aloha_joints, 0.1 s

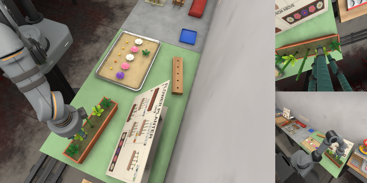R joints 39 -6 22 124 -10 40 -66, 434 -262 141, 0 0 -100, 39 -92 0, 44. Torso joints 778. Base. Camera 715 -353 871, -15 45 -88, 93 37 3
[0.687, -0.112, 0.382, 2.162, -0.173, 0.695, -1.158, 0.34, 0.778, 0.000, 0.000, 0.000]

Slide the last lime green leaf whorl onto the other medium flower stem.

[0.687, -0.110, 0.399, 2.177, -0.160, 0.649, -1.148, 0.27, 0.778, 0.000, 0.000, 0.000]
